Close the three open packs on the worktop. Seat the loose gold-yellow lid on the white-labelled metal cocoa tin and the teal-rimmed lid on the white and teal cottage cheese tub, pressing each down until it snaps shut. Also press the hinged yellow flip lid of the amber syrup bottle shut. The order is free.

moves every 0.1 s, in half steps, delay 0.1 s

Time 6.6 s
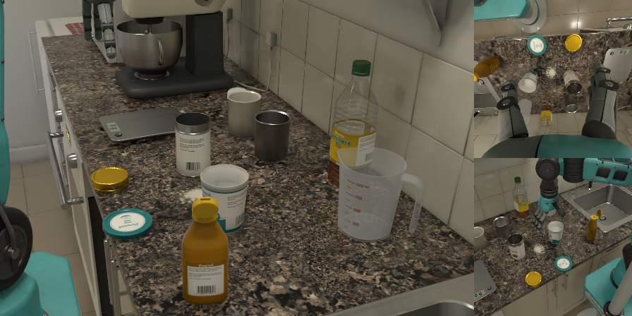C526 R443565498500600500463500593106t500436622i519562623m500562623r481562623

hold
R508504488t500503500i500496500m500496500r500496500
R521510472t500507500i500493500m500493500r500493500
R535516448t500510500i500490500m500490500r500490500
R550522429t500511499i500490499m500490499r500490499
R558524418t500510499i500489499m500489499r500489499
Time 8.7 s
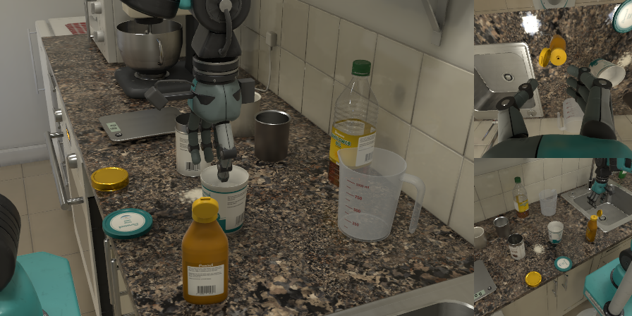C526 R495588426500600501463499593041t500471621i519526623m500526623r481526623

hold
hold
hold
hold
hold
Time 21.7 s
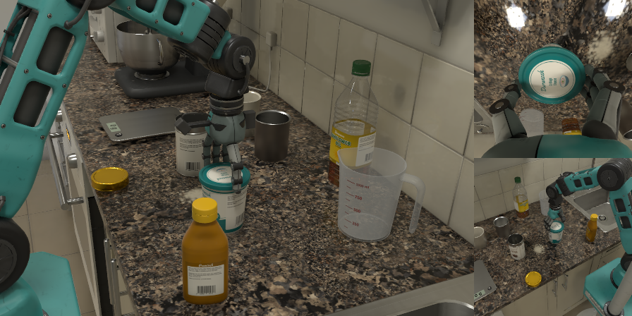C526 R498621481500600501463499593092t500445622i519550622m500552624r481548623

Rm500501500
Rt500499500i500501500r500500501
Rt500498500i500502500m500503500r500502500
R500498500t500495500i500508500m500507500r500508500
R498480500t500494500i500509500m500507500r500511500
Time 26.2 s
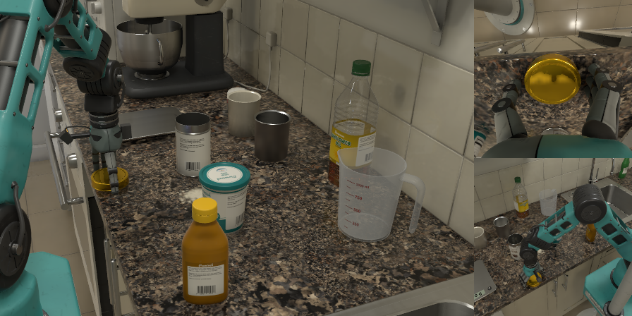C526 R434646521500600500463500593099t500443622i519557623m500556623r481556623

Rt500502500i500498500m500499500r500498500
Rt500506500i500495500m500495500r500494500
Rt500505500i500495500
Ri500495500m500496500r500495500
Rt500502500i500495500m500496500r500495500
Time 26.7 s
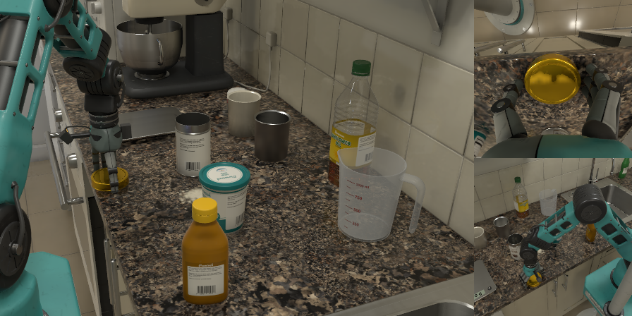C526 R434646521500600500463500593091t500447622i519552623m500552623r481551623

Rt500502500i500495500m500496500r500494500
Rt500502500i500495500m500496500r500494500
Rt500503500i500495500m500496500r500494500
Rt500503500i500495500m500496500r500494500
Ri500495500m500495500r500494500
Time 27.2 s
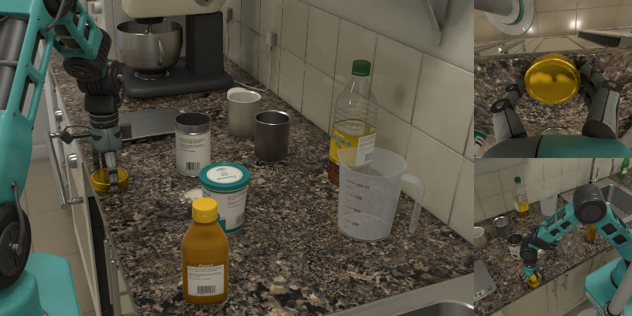C526 R434646521500600500463500593084t500449622i519546623m500548623r481544623

Rt500499500i500495500m500501500r500499500
Ri500495500
Ri500495500
Rt500516500i500495500m500493500r500492500
Rt500530499i500488500m500485500r500485500
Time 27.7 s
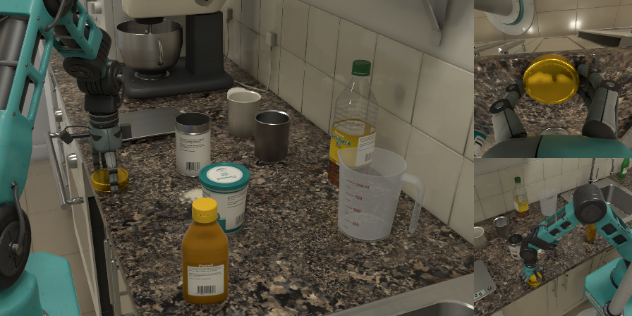C526 R434646521500600500463500593086t500447622i519541623m500548623r481543623

Rt500541495i500482499m500479500r500480499
R500496500t500538495i500481499r500480499
R502480500t500538494i500479498m500479499r500478498
R506460501
R513446506m500478499
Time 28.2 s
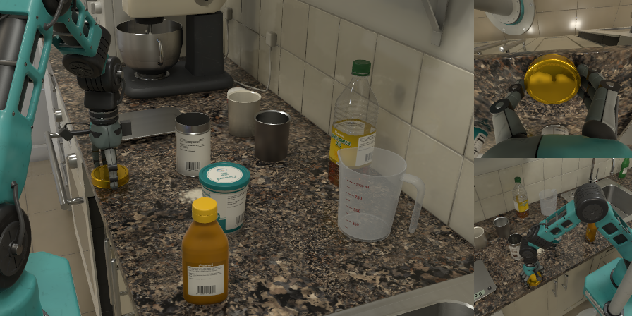C526 R434643521500600500463500593079t500452622i519541623m500546623r481542623

R522440508
R533436512
R541432514
R550428519
R557426520
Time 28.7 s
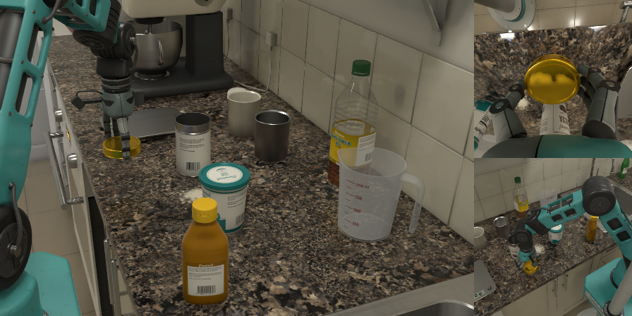C526 R442626524500600500463500593079t500452621i519541623m500546623r481542623

R554434518
R550448517
R550460519
R557466522
R561474523
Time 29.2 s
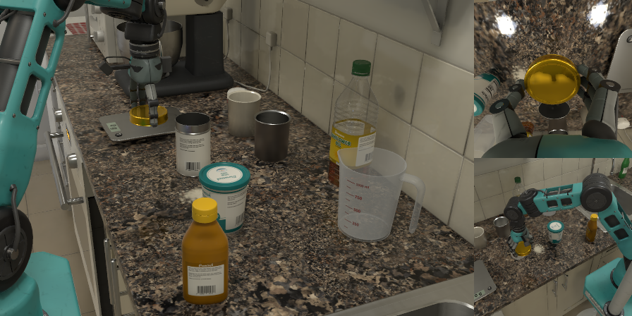C526 R457610530500600500463500593079t500452621i519541623m500546623r481542623

R566482524
R574486526
R581488527
R566492524
R544494516
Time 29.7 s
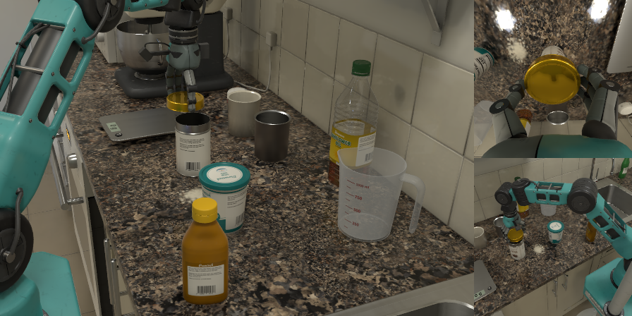C526 R477606537500600500463500593079t500452621i519541623m500546623r481542623

R522496508
R509498502
hold
hold
hold
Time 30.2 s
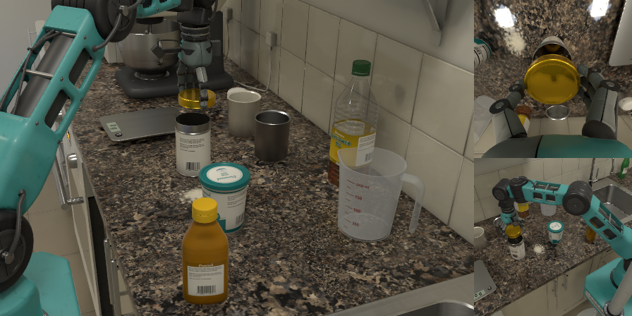C526 R481605538500600500463500593079t500452621i519541623m500546623r481542623

R500500500
hold
hold
R493518497
R487534494
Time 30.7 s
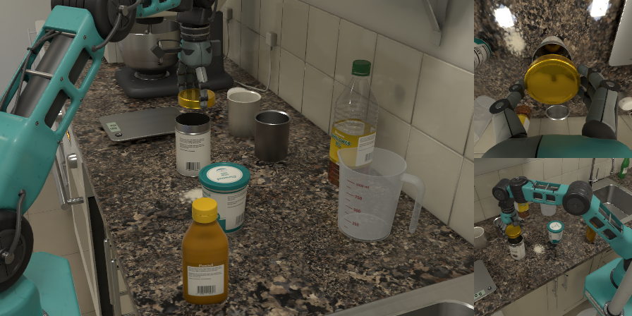C526 R481605538500600500463500593079t500452621i519541623m500546623r481542623

R487540494
R491538498
R496528499
R500516500
R500512500
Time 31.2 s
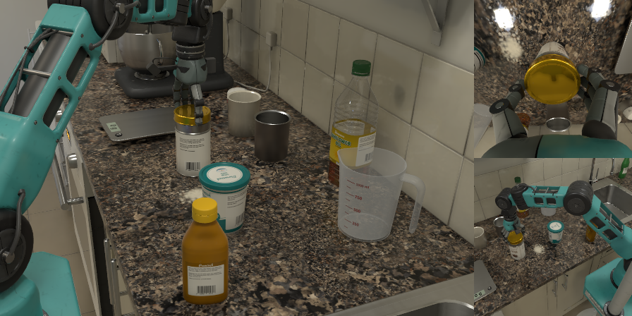C526 R478614537500600500463500593079t500452621i519541623m500546623r481542623

R500514500
R500514500
R500514500
R500514500
R500516500
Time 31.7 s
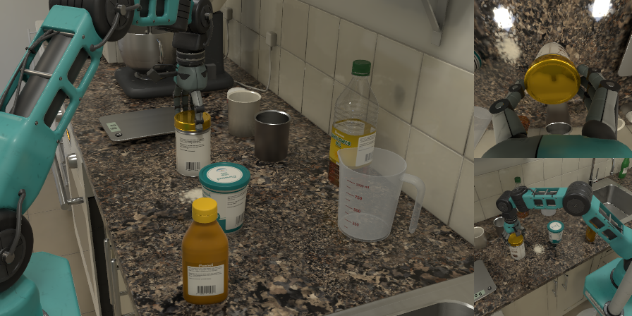C526 R478618537500600500463500593079t500452621i519541623m500546623r481542623

R500520500
R500524500
R500530500
R500530500
R500530498
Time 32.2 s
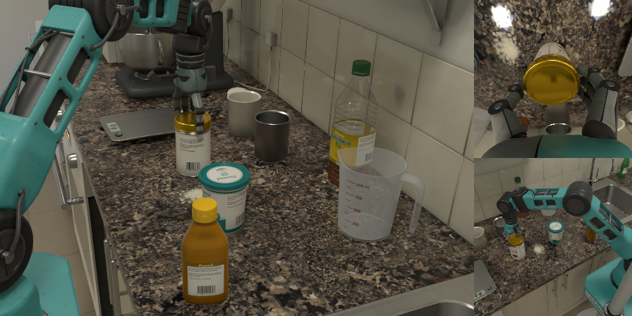C526 R478619537500600501463499593079t500451621i519540623m500545623r481541623

hold
hold
R500514498t500520500i500490500m500490500r500490500
R500500498t500499500i500500501m500500501r500500501
R500500498i500501500m500501500r500501500
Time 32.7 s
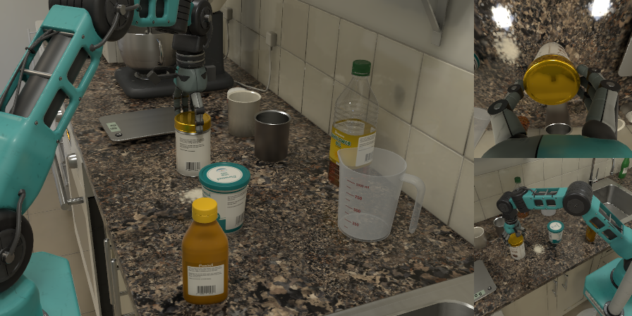C526 R478618537500600501463499593080t500451621i519541623m500545623r481542623

R500500500t500499500
hold
Rt500499500i500501500m500501500r500501500
Rt500496500i500505500m500504500r500505500
R500496500t500495500i500511500m500509500r500510500
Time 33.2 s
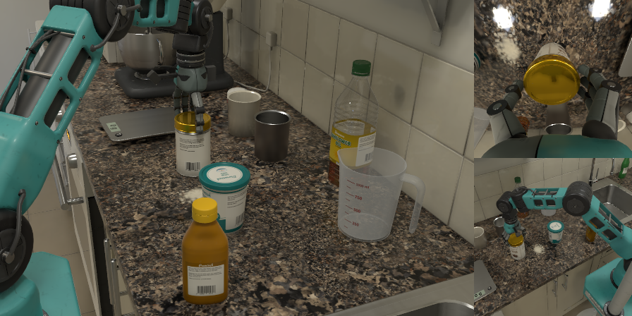C526 R478618537500600500463500593084t500448620i519543623m500547623r481544623

R500482500t500494501i500513500m500510500r500511500
R500466498t500494501i500512500m500509500r500511500
R497456494t500492501i500510500m500507501r500509501
R496452491i500507500m500505500r500507501
R493448485i500505500m500503500r500505500
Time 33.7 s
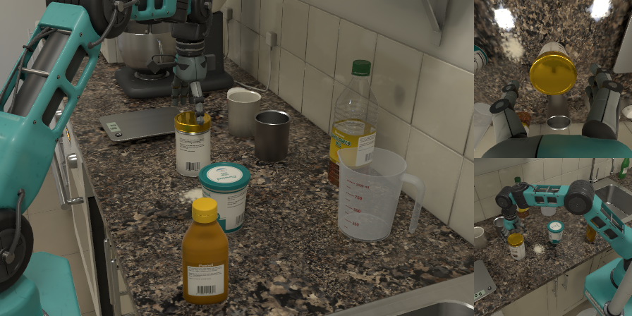C526 R478611537500600500463500593106t500439621i519559623m500561623r481559623

R490452478
R484458470
R484464468
R485472472
R487480476
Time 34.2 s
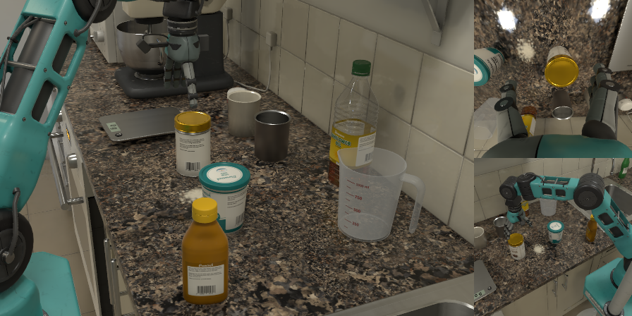C526 R475599530500600500463500593106t500436621i519563623m500563623r481562623

R493488485
hold
hold
hold
hold
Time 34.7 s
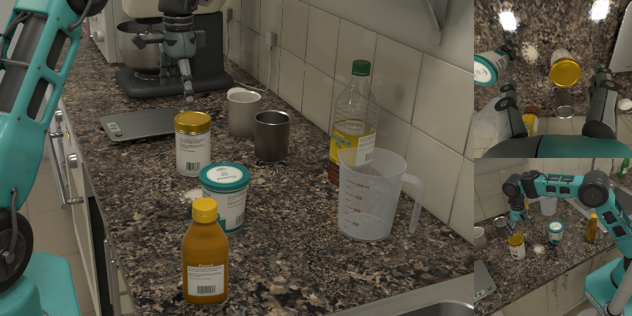C526 R473597527500600500463500593106t500436621i519563623m500563623r481563623

hold
hold
hold
hold
hold
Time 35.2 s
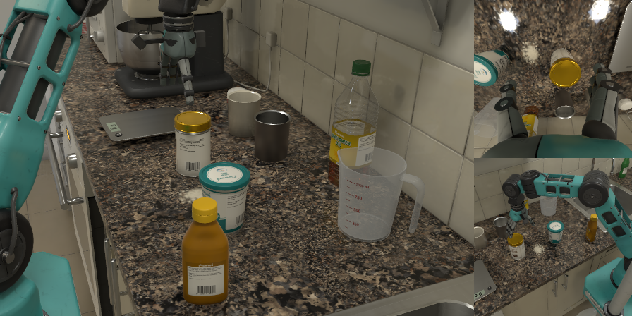C526 R473597527500600500463500593106t500436621i519563623m500563623r481563623

hold
hold
hold
hold
hold
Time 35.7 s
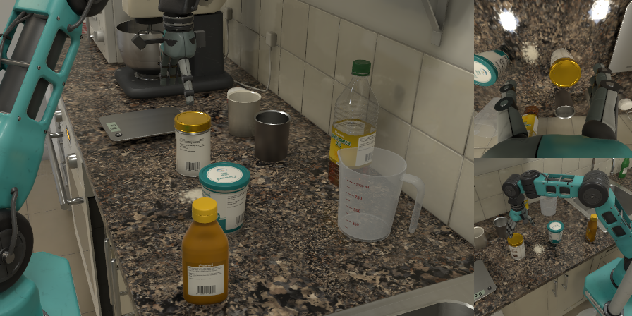C526 R473597527500600500463500593106t500436621i519563623m500563623r481563623

hold
hold
hold
hold
hold
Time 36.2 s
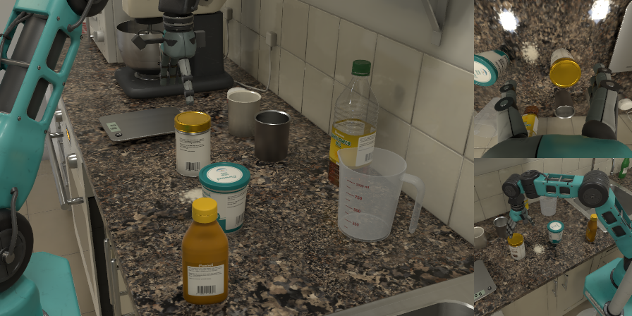C526 R473597527500600500463500593106t500436621i519563623m500563623r481563623

done
